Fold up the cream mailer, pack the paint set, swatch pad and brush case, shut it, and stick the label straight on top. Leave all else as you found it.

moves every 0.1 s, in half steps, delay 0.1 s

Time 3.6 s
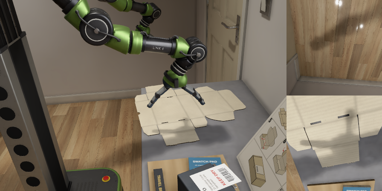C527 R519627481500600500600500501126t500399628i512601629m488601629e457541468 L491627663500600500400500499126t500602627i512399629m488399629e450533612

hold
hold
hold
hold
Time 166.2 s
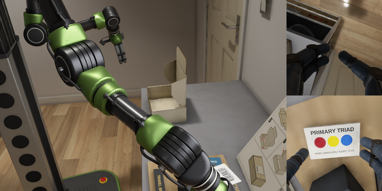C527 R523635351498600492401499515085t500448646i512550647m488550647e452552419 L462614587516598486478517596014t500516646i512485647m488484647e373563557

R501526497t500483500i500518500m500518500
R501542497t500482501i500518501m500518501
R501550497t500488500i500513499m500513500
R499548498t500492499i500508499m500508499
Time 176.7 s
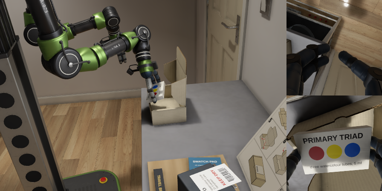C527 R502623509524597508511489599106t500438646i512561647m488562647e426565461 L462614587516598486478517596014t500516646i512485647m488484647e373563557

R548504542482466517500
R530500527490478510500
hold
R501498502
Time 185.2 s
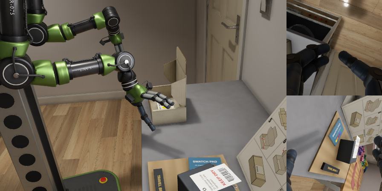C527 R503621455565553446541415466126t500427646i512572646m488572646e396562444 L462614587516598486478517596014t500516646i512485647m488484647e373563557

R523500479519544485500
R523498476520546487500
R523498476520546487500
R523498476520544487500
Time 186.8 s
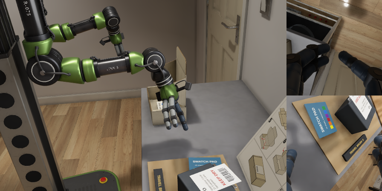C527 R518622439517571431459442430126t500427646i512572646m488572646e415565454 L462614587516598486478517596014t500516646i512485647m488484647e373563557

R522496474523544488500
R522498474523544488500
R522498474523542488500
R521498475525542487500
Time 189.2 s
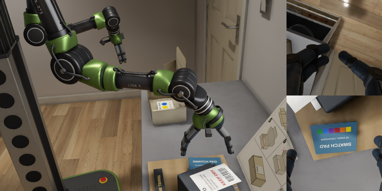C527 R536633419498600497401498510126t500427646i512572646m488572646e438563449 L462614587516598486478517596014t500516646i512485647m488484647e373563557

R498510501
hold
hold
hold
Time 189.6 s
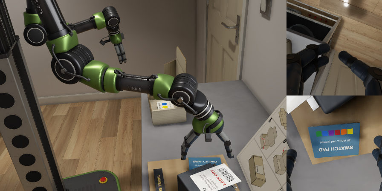C527 R536636419498600497401499510126t500427646i512572646m488572646e439563448 L462614587516598486478517596014t500516646i512485647m488484647e373563557

hold
hold
hold
R498496501
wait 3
R496514500i500499500m500499500
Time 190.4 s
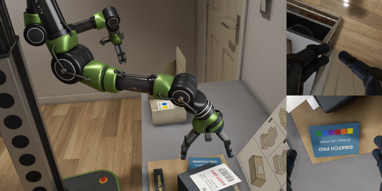C527 R536636419498600497401499510126t500427646i512572646m488572646e439563448 L462614587516598486478517596014t500516646i512485647m488484647e373563557

R496528500500502500500t500504501i500496501m500496501
R496544500t500501500i500499500m500499500
R498550501
R496548502
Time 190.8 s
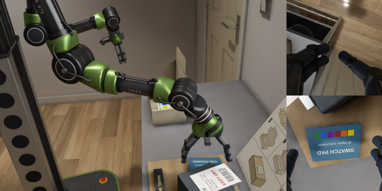C527 R536641419498600497401499511124t500429646i512570647m488570647e439563448 L462614587516598486478517596014t500516646i512485647m488484647e373563557

R496540502
R498526501
hold
hold
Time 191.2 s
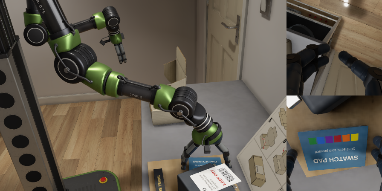C527 R536647419498600497401499511125t500428646i512570647m488570647e441562448 L462614587516598486478517596014t500516646i512485647m488484647e373563557

hold
hold
hold
Rt500508500i500492500m500491500
Rt500511500i500488500m500487500
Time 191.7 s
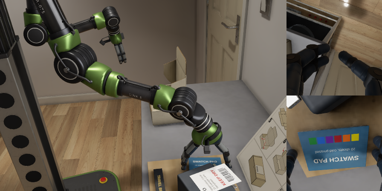C527 R536647419499600497401499511125t500428646i512570647m488571646e441562448 L462614587516598486478517596014t500516646i512485647m488484647e373563557

Rt500512500i500488500m500487500
Rt500512500i500488500m500486501
Rt500504501i500497501m500496501
Rt500509502i500494501m500492502
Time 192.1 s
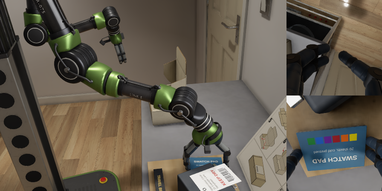C527 R536647419499600497401499511104t500438645i512558646m488560646e441562448 L462614587516598486478517596014t500516646i512485647m488484647e373563557

Rt500514502i500490501m500488502
Rt500516501i500488501m500486501
Ri500488501
Rt500515501i500487501m500487501
hold
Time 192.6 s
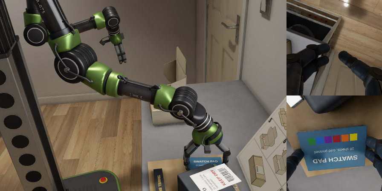C527 R536647419499600497401499511100t500441645i512558647m488558646e441562448 L462614587516598486478517596014t500516646i512485647m488484647e373563557

hold
R496492500
R496470500
R496444500
R497418499
R498416501496494502500
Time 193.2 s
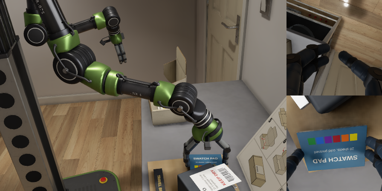C527 R536642419498600497401499511100t500441645i512557647m488558646e440563448 L462614587516598486478517596014t500516646i512485647m488484647e373563557

R498428501489480506500
R499444503481468511500
R499454503477462512500
R500458504474458512500
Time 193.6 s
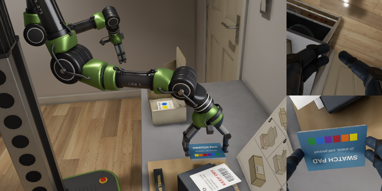C527 R535631419496599490400496500100t500441645i512557647m488558646e438563449 L461614587516598486478517596014t500516646i512485647m488484647e373563557

R497460506474458512500
R492466511474458512500
R490470515475458513500
R485478519475458513500
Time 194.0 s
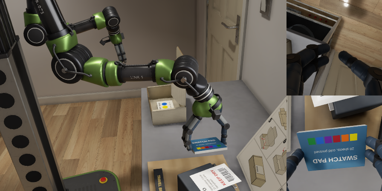C527 R535625420493596475403488478100t500441645i512557647m488558646e438563450 L462614587516598486478517596014t500516646i512485647m488484647e373563557

R483484523475458513500
R479490525474460512500
R477494529474460512500
R474496532475458513500
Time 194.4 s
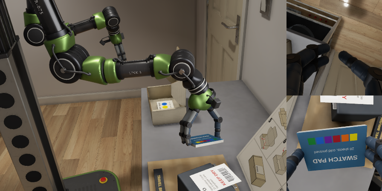C527 R533622423494591460412477459100t500441645i512557647m488558646e436564452 L462614587516598486478517596014t500516646i512485647m488484647e373563557

R473498535475458513500
R472500536477458512500
R472500536476458511500
R471502534476458511500
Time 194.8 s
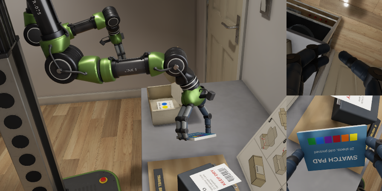C527 R529622428499585447425464444100t500441645i512557647m488558646e431564454 L462614587516598486478517596014t500516646i512485647m488484647e373563557

R471500534474458512500
R471500534475458513500
R472500536477458512500
R471502534477458512500
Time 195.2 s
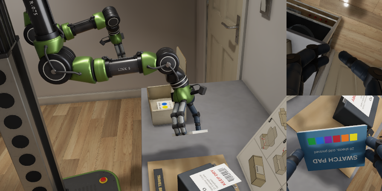C527 R525622434508577436443451434100t500441645i512557647m488558646e425565455 L462614587516598486478517596014t500516646i512485647m488484647e373563557

R471502534479458511500
R471502534480458513500
R471500534480456513500
R469500535480456513500
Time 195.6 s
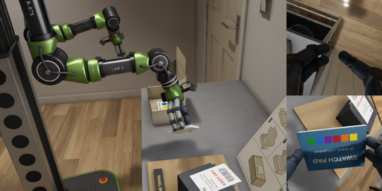C527 R521622439519569431463439430100t500441645i512557647m488558646e419565455 L462614587516598486478517596014t500516646i512485647m488484647e373563557

R470500532480456513500
R470502532480456513500
R470502532480456513500
R470502532480456513500
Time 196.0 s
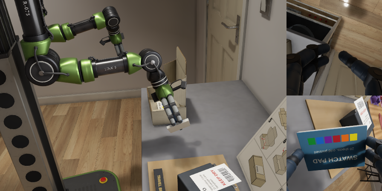C527 R516622445531563429486429431100t500441645i512557647m488558646e413565453 L462614587516598486478517596014t500516646i512485647m488484647e373563557

R470500532480456513500
R470500532480456513500
R470500532479456511500
R470502532479458511500
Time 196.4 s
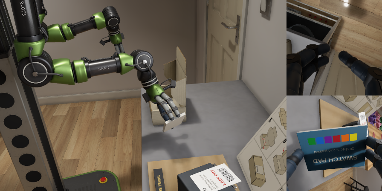C527 R512622450544558432508421439100t500441645i512557647m488558646e408564451 L462614587516598486478517596014t500516646i512485647m488484647e373563557

R470500532480458513500
R470500532480456513500
R470500532480456513500
R469500531480456513500
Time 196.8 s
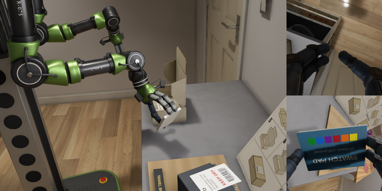C527 R508622456556554437527416452100t500441645i512557647m488558646e404564448 L462614587516598486478517596014t500516646i512485647m488484647e373563557

R470500532483456514500
R472500531481456515500
R472500531482456517500
R474500532482456517500
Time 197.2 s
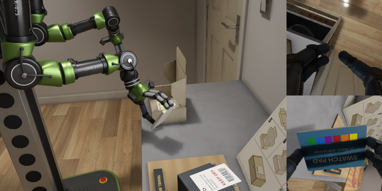C527 R503623461567552447543415471100t500441645i512557647m488558646e400563444 L462614587516598486478517596014t500516646i512485647m488484647e373563557

R475500534482458517500
R478500535482458517500
R483500536482458517500
R487498539483456518500
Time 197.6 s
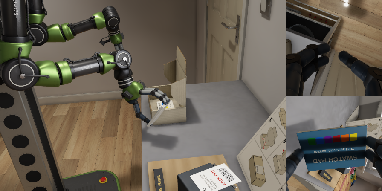C527 R500623467573554458556418491100t500441645i512557647m488558646e399562441 L462614587516598486478517596014t500516646i512485647m488484647e373563557

R490498540483456518500
R492498541483456518500
R494500540482458517500
R495500541482458517500
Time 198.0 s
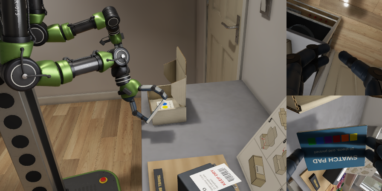C527 R498623474576558471564424514100t500441645i512557647m488558646e400562440 L462614587516598486478517596014t500516646i512485647m488484647e373563557

R495500541482456517500
R495498541482456517500
R497498540482456517500
R498498542483458518500
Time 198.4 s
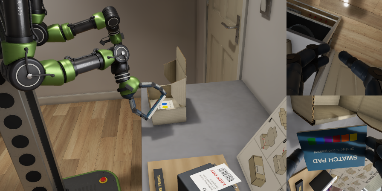C527 R498623481576563484564433537100t500441645i512557647m488558646e402563440 L462614587516598486478517596014t500516646i512485647m488484647e373563557

R498498542483458518500
R497498545481458519500
R497498545482458521500
R499498544482460521500
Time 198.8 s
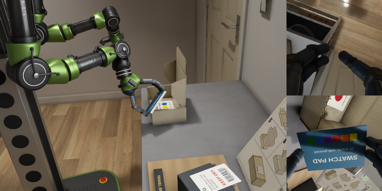C527 R498623488571570494559444559100t500441645i512557647m488558646e406563442 L462614587516598486478517596014t500516646i512485647m488484647e373563557

R499498544483460523500
R502498545481460524500
R505498543481460524500
R510498543481460524500
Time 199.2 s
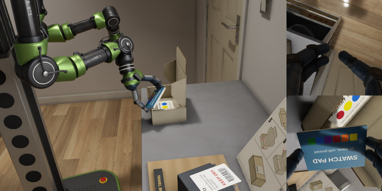C527 R498623494563577501551457574100t500441645i512557647m488558646e411564446 L462614587516598486478517596014t500516646i512485647m488484647e373563557

R513498541481460524500
R519498540481460524500
R524498539481460524500
R525498539480460522500
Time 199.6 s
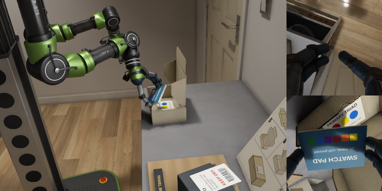C527 R499623501551586506538472588100t500441645i512557647m488558646e417565452 L462614587516598486478517596014t500516646i512485647m488484647e373563557

R527498538480460522500
R529500537480460522500
R529500537481460524500
R529500537481460524500
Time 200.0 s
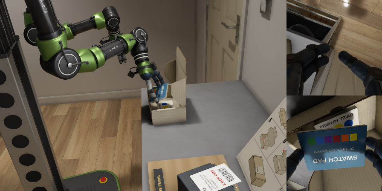C527 R504624508537593506517487598100t500441645i512557647m488558646e425565460 L462615587516598486478517596014t500516646i512485647m488484647e373563557

R529498537481460524500
R523498531485468519500
R515498519491480512500
R505498509
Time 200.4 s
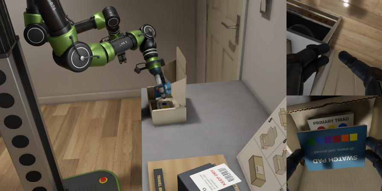C527 R509624514524597503497498600100t500441645i512557647m488558646e433563469 L462615587516598486478517596014t500516646i512485647m488484647e373563557

hold
hold
hold
hold
